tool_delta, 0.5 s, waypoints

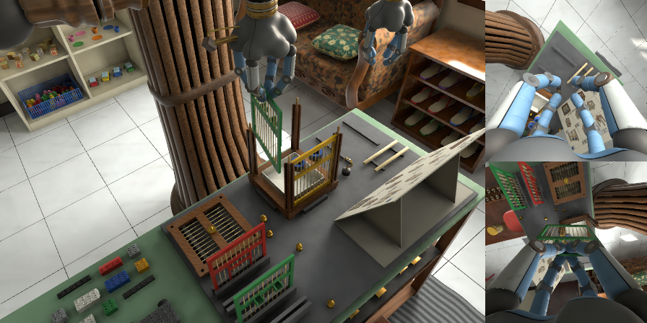R 14 488 662, 0 100 -1, 40 1 92, 8, tips 0 -14 178, 12 -2 177, -1 14 177, -13 2 178. L 379 632 1001, 0 100 0, 86 0 51, 37, tips 0 28 179, 28 0 179, 0 -28 179, -27 0 178. Base. Camera 973, -5 73 68, 100 7 0

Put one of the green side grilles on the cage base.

R513558500500501473492t499511494i487511492m506486491r516489490 L500500501500500500501t500501500i500500500m500500500r500500500 B500500500
